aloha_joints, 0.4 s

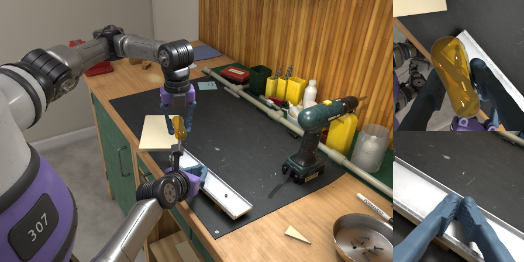R joints 54 -14 -89 71 -153 22 29, 395 347 906, 24 90 -36, 97 -26 1, 0. L joints -32 82 39 131 -91 98 150, 315 415 989, 2 -2 -100, 91 41 1, 27. Torso joints 245. Camera 571 -353 1513, -22 81 -55, 97 26 0
[-0.558, 1.425, 0.678, 2.278, -1.580, 1.711, 2.613, 0.27, 0.947, -0.251, -1.546, 1.246, -2.678, 0.386, 0.508, 0.00, 0.245]

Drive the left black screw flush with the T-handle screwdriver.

[-0.556, 1.424, 0.676, 2.275, -1.583, 1.712, 2.679, 0.00, 0.945, -0.256, -1.563, 1.221, -2.662, 0.383, 0.506, 0.00, 0.244]
